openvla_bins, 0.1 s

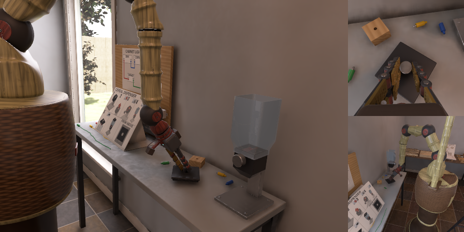R 45 201 1034, 45 74 50, 53 23 -82, 25. Camera 511, 5 -97 -25

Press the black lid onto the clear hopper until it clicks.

127 112 122 127 131 130 3
